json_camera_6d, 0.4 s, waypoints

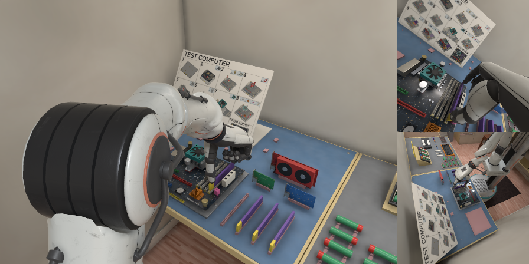R 75 107 896, 3 83 56, 62 -46 64, 63, tips 21 11 177, 21 130 178, 9 62 105, -14 57 94, -30 56 85. Base. Camera 667, -4 -83 -56
{"arm": {"position": [0.075, 0.107, 0.896], "rotation": [-0.783, -0.334, 0.525, 0.622, -0.456, 0.637], "gripper": 0.063, "thumb": [0.021, 0.011, 0.177], "index": [0.021, 0.130, 0.178], "middle": [0.009, 0.062, 0.105], "ring": [-0.014, 0.057, 0.094], "little": [-0.030, 0.056, 0.085]}, "base": [0.000, 0.000, 0.000]}

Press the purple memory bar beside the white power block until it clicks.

{"arm": {"position": [0.075, 0.097, 0.889], "rotation": [-0.781, -0.327, 0.532, 0.624, -0.457, 0.634], "gripper": 0.092, "thumb": [0.022, -0.011, 0.175], "index": [0.022, 0.138, 0.178], "middle": [0.009, 0.062, 0.105], "ring": [-0.014, 0.057, 0.093], "little": [-0.030, 0.056, 0.085]}, "base": [0.000, 0.000, 0.000]}
